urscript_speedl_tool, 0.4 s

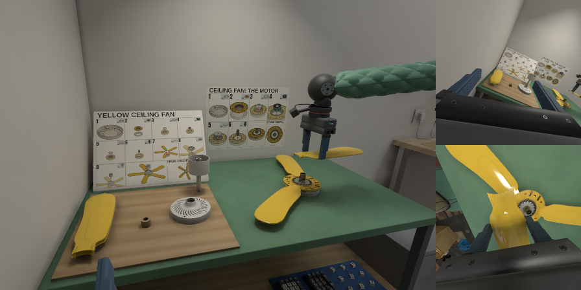R 327 243 757, 0 100 0, -32 0 95, 72. L -161 202 166, -37 -8 93, 92 -20 35, 110. Base. Camera 416, 1 29 96, 100 -3 0

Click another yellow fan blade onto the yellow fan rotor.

speedl(in_tool([-0.185, 0.014, 0.145, 0.01, 0.00, 0.13]), a=5) # right
rq_move(124) # right
speedl(in_tool([0.000, 0.000, 0.000, 0.00, 0.00, 0.00]), a=5) # left
rq_move(0) # left
set_base([0.000, 0.000, 0.000])
